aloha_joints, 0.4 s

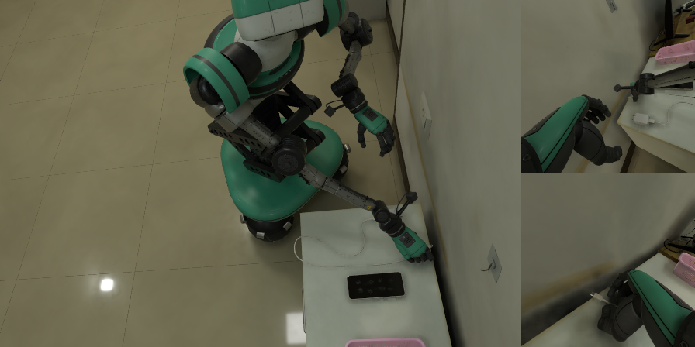R joints 65 -7 -45 20 -16 -19 82, 719 -23 -2, 18 29 -94, 96 -26 11, 8, tips 18 31 106, 18 63 108, 6 43 74, -10 40 66, -21 39 60. L joints 21 37 -44 140 -12 -79 64, 444 74 223, 19 -16 -97, -98 -8 -18, 57, tips 15 -10 124, 21 -83 126, 4 -83 125, -12 -84 122, -27 -85 109. Torso joints 68. Camera 946 -612 1410, -50 27 -82, 69 70 -19
[0.370, 0.641, -0.764, 2.445, -0.207, -1.380, 1.115, 0.60, 0.015, -0.010, 0.124, 0.021, -0.083, 0.126, 0.004, -0.083, 0.125, -0.012, -0.084, 0.122, -0.027, -0.085, 0.109, 1.138, -0.126, -0.779, 0.344, -0.272, -0.337, 1.426, 0.08, 0.018, 0.031, 0.106, 0.018, 0.063, 0.108, 0.006, 0.043, 0.074, -0.010, 0.040, 0.066, -0.021, 0.039, 0.060, 0.068]

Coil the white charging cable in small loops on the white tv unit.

[0.372, 0.640, -0.764, 2.445, -0.206, -1.381, 1.114, 0.60, 0.015, -0.011, 0.125, 0.022, -0.082, 0.125, 0.004, -0.083, 0.125, -0.012, -0.084, 0.122, -0.027, -0.085, 0.109, 1.156, -0.144, -0.779, 0.294, -0.294, -0.314, 1.452, 0.00, 0.018, 0.034, 0.106, 0.019, 0.055, 0.108, 0.006, 0.043, 0.074, -0.010, 0.041, 0.066, -0.021, 0.039, 0.060, 0.067]
